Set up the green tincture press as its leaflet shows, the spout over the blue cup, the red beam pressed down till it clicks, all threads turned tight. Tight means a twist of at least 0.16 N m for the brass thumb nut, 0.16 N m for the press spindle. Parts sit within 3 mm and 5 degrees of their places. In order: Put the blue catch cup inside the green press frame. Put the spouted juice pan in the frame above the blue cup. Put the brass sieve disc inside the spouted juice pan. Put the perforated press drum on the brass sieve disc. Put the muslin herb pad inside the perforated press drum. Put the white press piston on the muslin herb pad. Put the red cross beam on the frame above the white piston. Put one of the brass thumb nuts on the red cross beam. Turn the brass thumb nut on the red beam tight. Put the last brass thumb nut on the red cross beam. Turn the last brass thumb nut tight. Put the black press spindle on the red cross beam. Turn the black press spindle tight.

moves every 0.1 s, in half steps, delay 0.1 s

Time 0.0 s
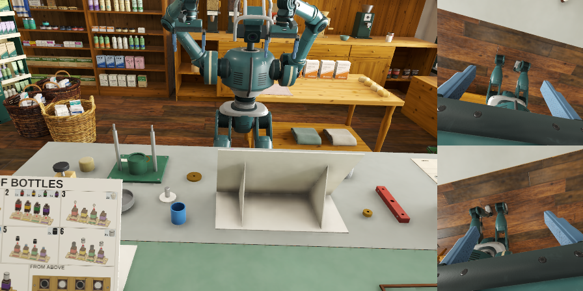C528 R467566592500600501400500500110e441542655 L566567583499600500400499499110e614536637

hold
R500494500 L500494500
R500480500e500482500 L500480500e500482500
R500464500e500464500 L500466500e500464500
R500458500e498456501 L500458500e500456500
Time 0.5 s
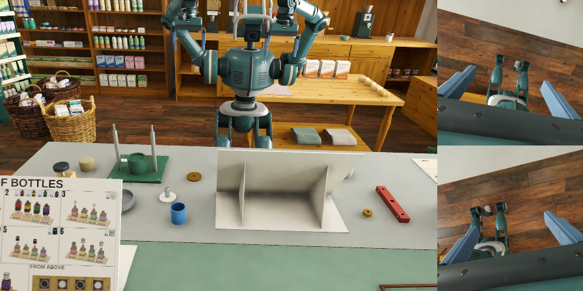C528 R467562592500600501400500500110e441538655 L566563583499600500400499499110e614532637

R500462500e498458501 L500460500e502458499
R500472500e498468501 L500472500e502468499
hold
hold
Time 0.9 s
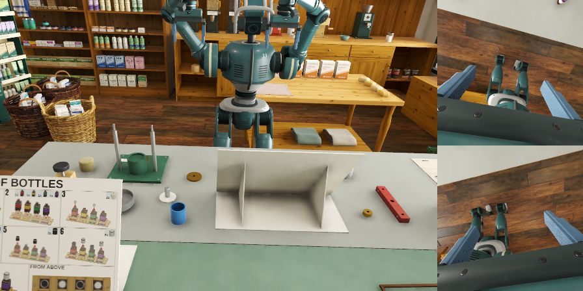C528 R467556592500600501400500500110e441531655 L566557583499600500400499499110e614525637

hold
hold
hold
B502499497
B506497490
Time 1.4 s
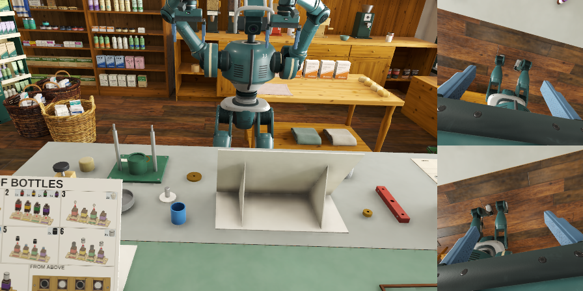C528 R467556592500600501400500500110e441532655 L566557583499600500400499499110e614526636

B511495480
B517492470
B523490461
B527487452
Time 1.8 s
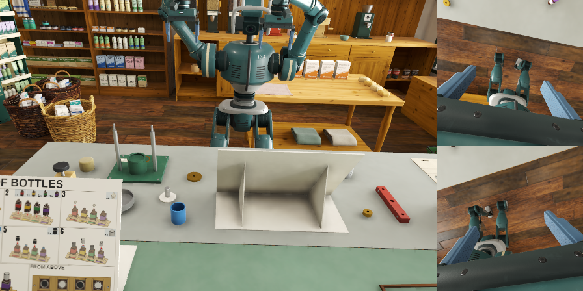C528 R456556592500600500400500508110e435532657 L554557575499600500400499507110e606526624

B531485444
B535482438
B538480432
B541479427
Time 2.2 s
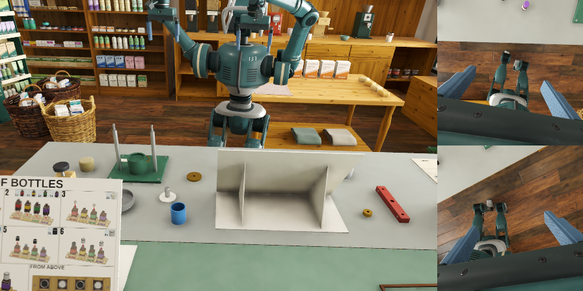C528 R433556595500600501403500526110e424532662 L526557560499600501403499525110e586526599

B543478423
B545477420
B545476418
B545476418
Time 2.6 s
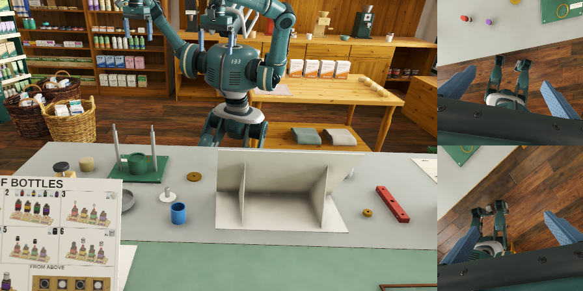C528 R404556604501600500412500548110e411532672 L486558549499600501412499547110e554526572

B545476419
B544477421
B543478423
B540479427
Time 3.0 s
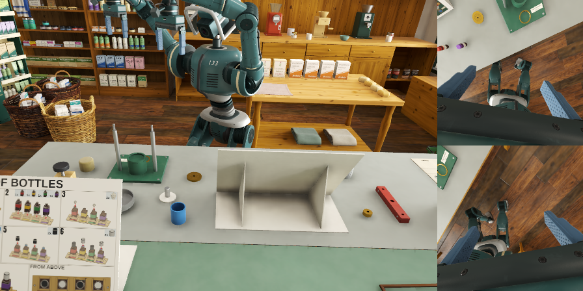C528 R378556621501600500426500568110e401532685 L445558547500600501426499567110e516526554

B537481433
B534483440
B531485446
B526488454
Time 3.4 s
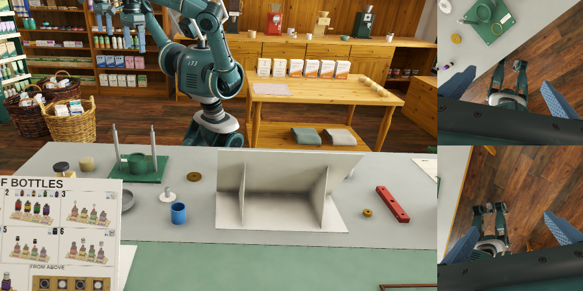C528 R361556638501600500440500580110e395532697 L413557553500600501439499580110e484526547

B521490462
B516493472
B511495481
B505498491
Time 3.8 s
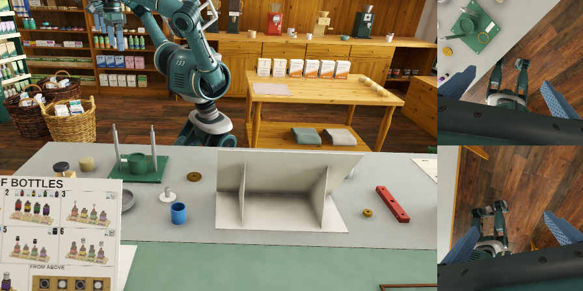C528 R354556648501600500447500585110e394532703 L398557558500600501447499585110e468526546

B505497504
B513494521
B524488539
B534484553
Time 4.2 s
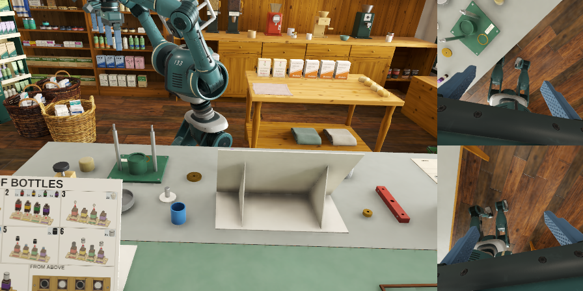C528 R348555641500600500443500582110e384532698 L397557554499600501442499582110e467526545

B540482561
B541482563
B538483558
B530486547
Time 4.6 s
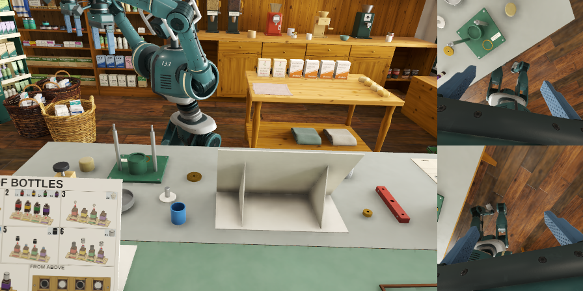C528 R329556614501600501429500570110e355532677 L393558538500600501428499570110e465526542

B520491532
hold
hold
hold
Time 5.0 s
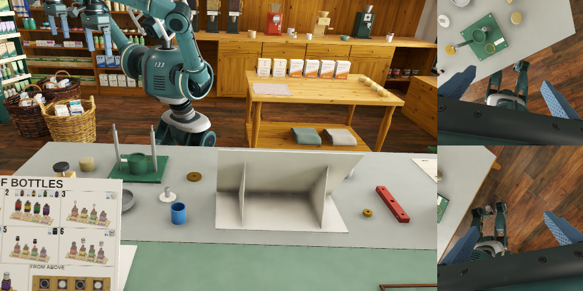C528 R325556605501600501425500566110e347532670 L393558533500600501425499566110e464526541

hold
hold
hold
hold
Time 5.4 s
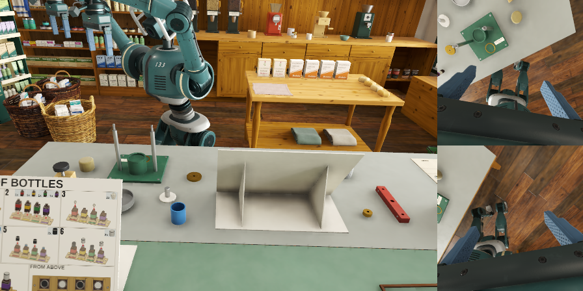C528 R325556606501600500425500566110e348532670 L393557533500600501425499566110e464526541

hold
hold
L508510489500500500464e510508484
L520522477e521518462
L537540457e539532440
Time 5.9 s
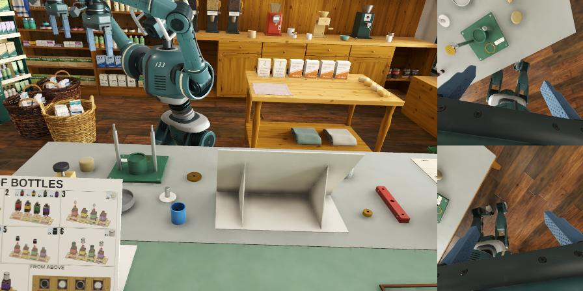C528 R325556606501600500425500566110e347532670 L394559532500600501425499566104e466527537

L549556442
L553564433
L557566431
L557566431
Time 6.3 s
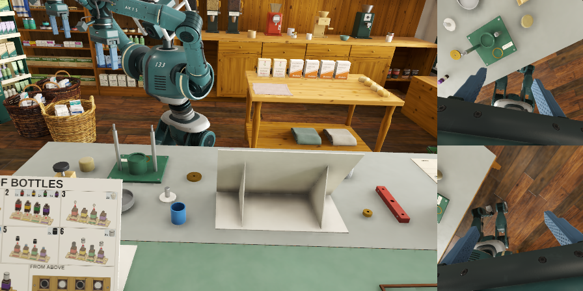C528 R325556606501600500425500566110e347532670 L404571519499600501425499566074e479535525

L557566431e558536468
L557566431e556536474
L556566434e554540473
L555566432e550544475
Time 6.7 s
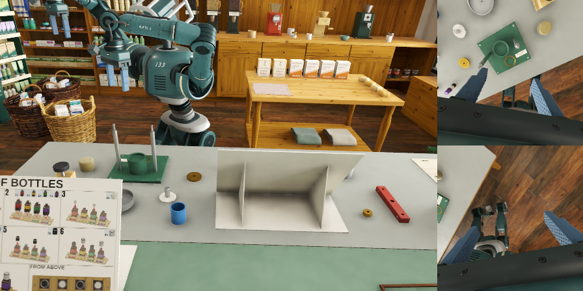C528 R325556606501600500425500566110e347532670 L417586505500600501425499566074e491544519

L554566430e546554472
L557566431e546562472
L557566431500498500500
L555566432
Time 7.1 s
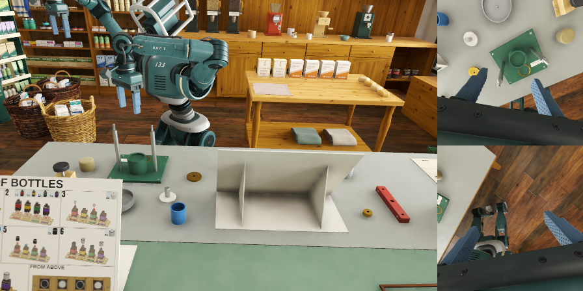C528 R325556606501600500425500566110e347532670 L429600490500600501424499565074e501556513

L555566432e535556485
L554566430
L556566429e529554490
L555566432e525552492
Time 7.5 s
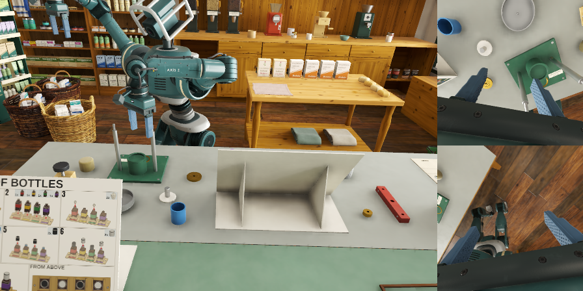C528 R325556606501600500425500566110e347532670 L441615475500600501424499565074e508568510

L555568432e520544495
L554566430
L554566430
L554566430498498501500
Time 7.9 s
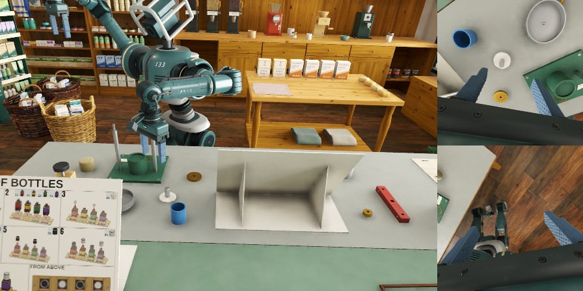C528 R325556606501600500425500566110e347532670 L454629460500600501424499565074e510576509

L554568430
L553566433
L548560435
L537546450
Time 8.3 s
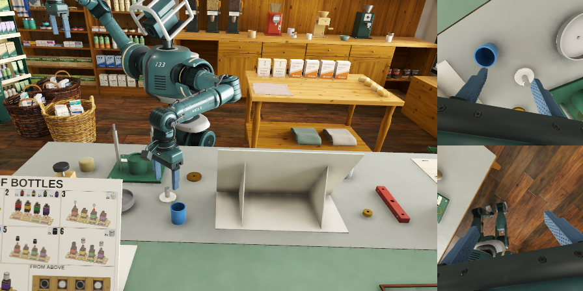C528 R325556606501600500425500566110e347532670 L466644446500600501423499564074e507581507

L524530468
L510514484
hold
hold
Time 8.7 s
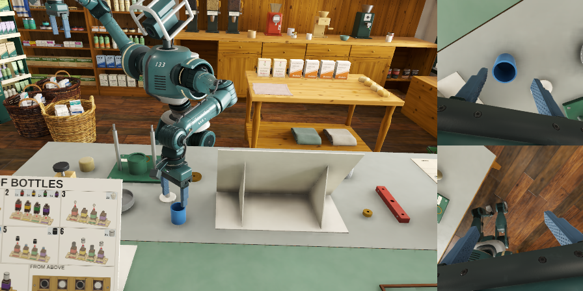C528 R325556606501600500425500566110e347532670 L471649440500600501423500564074e505583505

hold
L506510499
L513524498
L512542496498500501500
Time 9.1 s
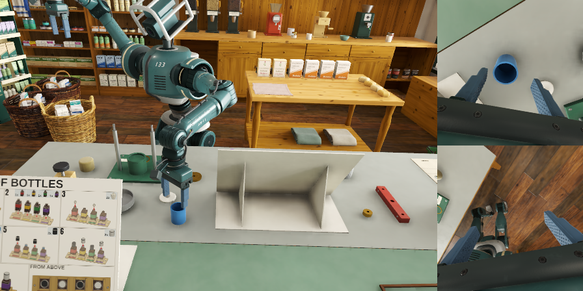C528 R325556606501600500425500566110e347532670 L472652440500600500423500564074e505584506

L507550496498500501460
L504544498500500500460
L500530500500500500460
L498514501500500500460
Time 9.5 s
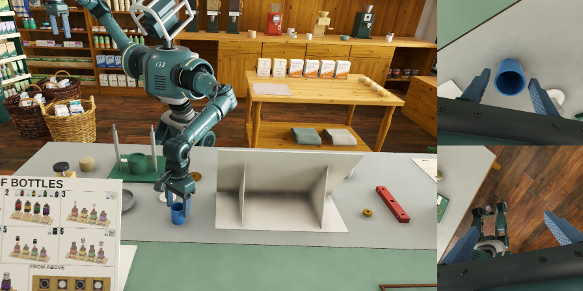C528 R325556606501600500425500566110e347532670 L473661439500600500423500564056e505587505

L500504500500500500460
L500500500500500500460
L500500500500500500490
L500500500500500500490
L500500500500500500490
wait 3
L500484500
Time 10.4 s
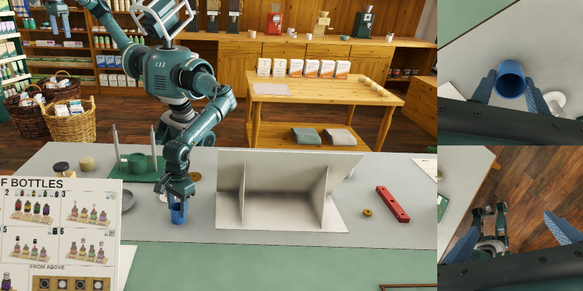C528 R325556606501600500425500566110e347532670 L473661439500600500423500564047e505588505

L502464504500498500500
L502438517500496500500
L503420537500492500500e545472522
L503416559500490500500e561478532
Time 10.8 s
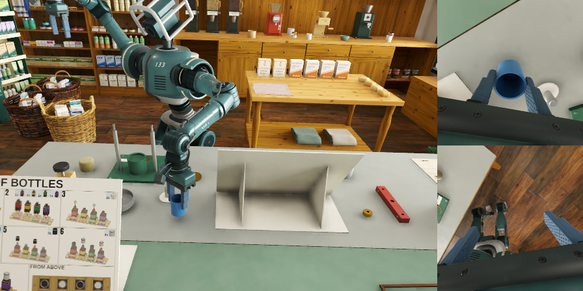C528 R325556606501600500425500566110e347532670 L473649443500600499421500562047e511584508

L503424577500490500500e565488535
L501430587502490499500e565502539
L499436592502490499500
L495444597502490499500
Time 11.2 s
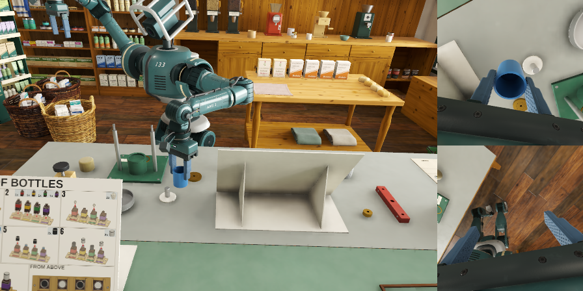C528 R325556606501600500425500566110e347532670 L473634461500600499417501556047e524584516

L490450599502490499500
L480458602502490499500
L471468602502488499500
L462478602503488501500
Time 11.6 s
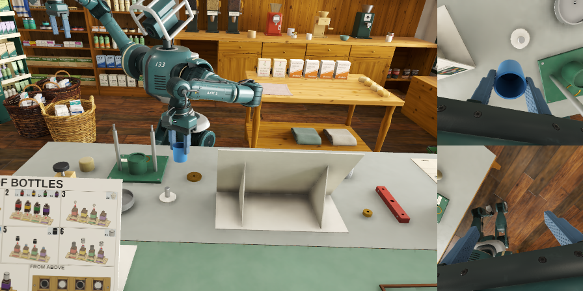C528 R325556606501600500425500566110e347532670 L469624482500600498413501549047e531588520

L455488601503490501500
L448496600503490501500
L442502599502490499500
L440512593503490501500e470466481
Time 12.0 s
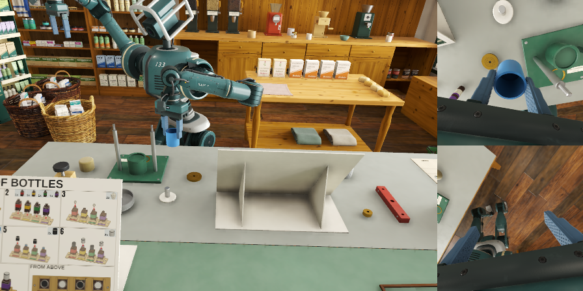C528 R325556606501600500425500566110e347532670 L458623503500600498409501542047e529585519

L434522587503490501500
L429534576503490501500
L424548567503490501500
L421562553503490501500
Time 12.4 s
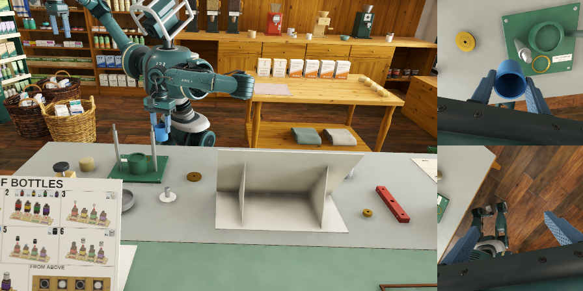C528 R325556606501600500425500566110e347532670 L443629519500600498406501535047e517576513

L421570540503490501500
L423574530503490501500e398480466
L427572524501490502500e405486472
L443556515501492502500
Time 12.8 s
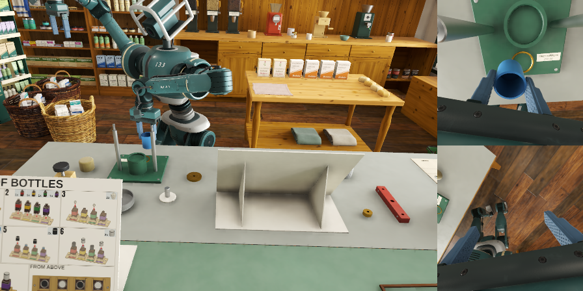C528 R325556606500600500425500566110e347532670 L427644526501600499404501528047e496571505

L462538510501494502500
L480520505
L493506504501500502500
hold
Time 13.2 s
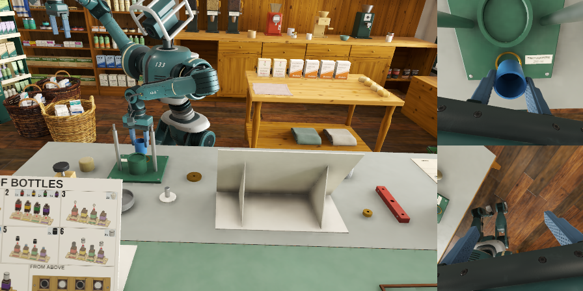C528 R325556606501600500425500566110e347532670 L422649527500600499403500526047e490572504

hold
L504510498
L507518496
L505524497501500502500
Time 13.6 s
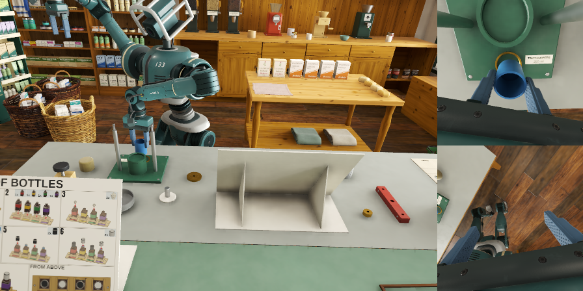C528 R325556606501600500425500566110e347532670 L423651527500600500403500526047e490573504

L504526498
L502526499499500503500
L500522500
L500518500
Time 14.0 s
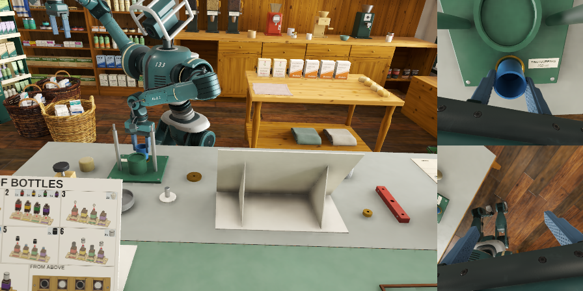C528 R325556606501600500425500566110e347532670 L423657526498600499403499526047e490576503

L500514500
hold
hold
hold
L500502500500500500513
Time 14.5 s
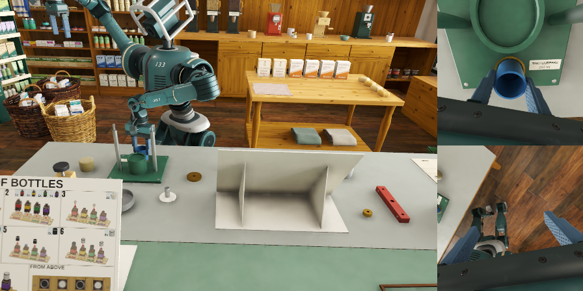C528 R325556606501600500425500566110e347532670 L423658526499600499403499526047e490577503

hold
L499500498
hold
L500498500
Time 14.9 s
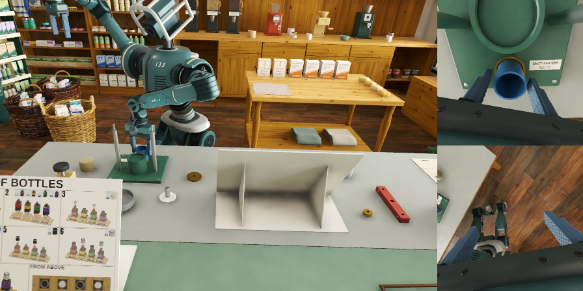C528 R325556606501600500425500566110e347532670 L423658526499600499403499526060e490577503

hold
hold
hold
L500484500
L502464499500498500500
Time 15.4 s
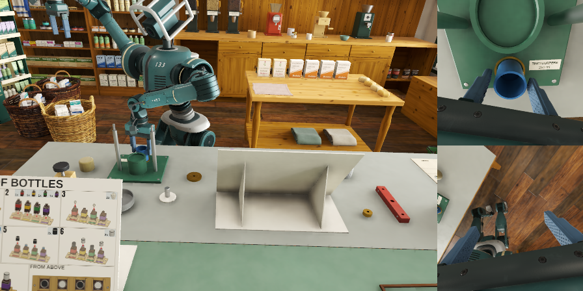C528 R325556606501600500425500566110e347532670 L423657526499600499403499526060e490576503

L501440497500492500500e516472510
L500424491500486500500e520466512
L497410477500476500500e521466514
L496404462502468499500e521470514
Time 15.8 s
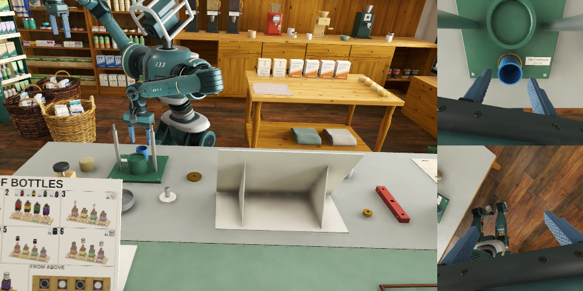C528 R325556606501600500425500566110e347532670 L423641524498600499401499515060e495570505

L497406450502466499500e516472514
L496412439500466500500
L494424427500466500500
L494438413499466498500
